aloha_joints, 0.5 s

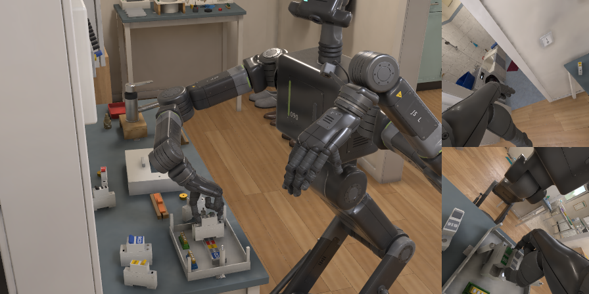R joints 73 20 -83 83 112 -87 -109, 378 -7 86, 4 20 -98, -97 26 2, 26, tips 16 18 124, 14 73 125, 6 45 63, -10 43 56, -22 42 51. L joints 96 74 -46 97 83 -104 19, 410 445 446, 0 0 -100, -100 0 0, 96, tips 15 12 123, 21 -106 124, 4 -106 125, -13 -107 122, -28 -104 102. Torso joints 315. Base. Camera 1054 1177 991, -46 -77 -45, -86 51 1
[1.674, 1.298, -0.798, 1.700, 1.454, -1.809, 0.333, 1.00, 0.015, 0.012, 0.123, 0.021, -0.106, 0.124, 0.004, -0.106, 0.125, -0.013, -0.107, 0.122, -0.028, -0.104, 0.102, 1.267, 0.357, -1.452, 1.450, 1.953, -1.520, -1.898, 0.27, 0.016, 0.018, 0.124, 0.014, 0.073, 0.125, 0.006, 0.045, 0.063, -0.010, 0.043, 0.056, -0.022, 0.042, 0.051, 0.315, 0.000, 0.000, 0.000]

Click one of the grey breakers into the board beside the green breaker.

[1.674, 1.297, -0.799, 1.697, 1.453, -1.809, 0.331, 1.00, 0.015, 0.012, 0.123, 0.021, -0.106, 0.124, 0.004, -0.106, 0.125, -0.013, -0.107, 0.122, -0.028, -0.104, 0.102, 1.229, 0.348, -1.463, 1.417, 1.924, -1.502, -1.934, 0.11, 0.017, 0.036, 0.121, 0.017, 0.056, 0.122, 0.006, 0.045, 0.063, -0.011, 0.042, 0.057, -0.021, 0.042, 0.051, 0.315, 0.000, 0.000, 0.000]
